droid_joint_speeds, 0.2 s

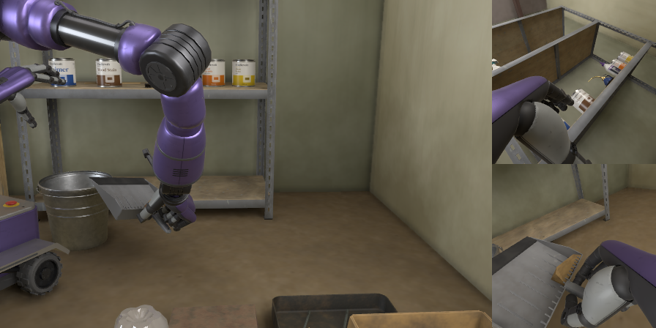R joints 23 82 -52 111 57 6 66, 561 -450 193, 0 75 -66, 97 -16 -18, 3, tips 30 61 195, 31 103 196, 11 79 109, -18 75 98, -39 73 89. L joints 1 0 -43 143 -69 -35 23, 636 93 561, 86 13 -50, -51 27 -82, 168, tips 26 19 216, 37 -183 218, 7 -183 219, -22 -184 213, -49 -181 180. Torso joints 20. Camera -683 -1417 774, 87 42 -24, 44 -90 1

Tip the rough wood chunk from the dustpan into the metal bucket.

[0.01, -0.04, 0.19, 0.17, -0.10, -0.34, -0.09, 1.00, -0.006, 0.002, 0.000, 0.000, 0.000, 0.000, 0.000, 0.000, 0.000, 0.000, 0.000, 0.000, 0.000, 0.000, 0.000, 0.00, 0.00, 0.00, 0.00, 0.00, 0.00, 0.00, 0.00, 0.000, 0.000, 0.000, 0.000, 0.000, 0.000, 0.000, 0.000, 0.000, 0.000, 0.000, 0.000, 0.000, 0.000, 0.000, 0.000]
